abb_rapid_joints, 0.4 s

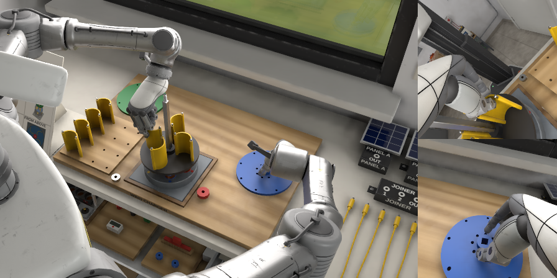R joints 66 10 -81 39 -92 23 -154, 707 163 50, -14 40 -91, 95 32 0, 19, tips 14 26 135, 17 75 136, 7 47 80, -11 44 71. L joints 41 69 -47 104 116 -101 -126, 466 367 165, 0 -21 -98, 96 27 -6, 0, tips 17 -43 134, 18 -57 136, 7 -48 68, -11 -47 60. Torso joints 826. Camera 39 -471 1086, 42 56 -72, 80 -60 0
T_ROB_R: MoveAbsJ [65.7,9.6,-81.3,38.7,-92.4,22.8,-154.4], vmax, fine, tool0;
T_ROB_R: g_MoveTo 18.8;
T_ROB_R: Set_thumb [14.4,25.6,134.6];
T_ROB_R: Set_index [16.8,74.6,135.7];
T_ROB_R: Set_middle [6.7,46.7,79.9];
T_ROB_R: Set_ring [-10.7,43.5,71.2];
T_ROB_L: MoveAbsJ [40.8,69.3,-46.8,103.7,115.9,-100.8,-126.0], vmax, fine, tool0;
T_ROB_L: g_MoveTo 0.0;
T_ROB_L: Set_thumb [17.3,-43.3,134.2];
T_ROB_L: Set_index [17.7,-57.1,135.5];
T_ROB_L: Set_middle [7.1,-48.3,68.0];
T_ROB_L: Set_ring [-10.7,-47.0,60.2];
Set_torso [826.4];

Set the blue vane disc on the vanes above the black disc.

T_ROB_R: MoveAbsJ [64.8,8.7,-80.7,37.0,-91.6,22.3,-156.6], vmax, fine, tool0;
T_ROB_R: g_MoveTo 0.0;
T_ROB_R: Set_thumb [14.7,30.0,133.0];
T_ROB_R: Set_index [16.8,65.5,134.9];
T_ROB_R: Set_middle [7.2,46.8,79.5];
T_ROB_R: Set_ring [-10.7,43.5,71.3];
T_ROB_L: MoveAbsJ [40.8,69.2,-46.9,103.6,115.8,-100.8,-126.1], vmax, fine, tool0;
T_ROB_L: g_MoveTo 0.3;
T_ROB_L: Set_thumb [17.3,-55.1,129.9];
T_ROB_L: Set_index [19.2,-44.8,130.4];
T_ROB_L: Set_middle [7.1,-48.1,67.7];
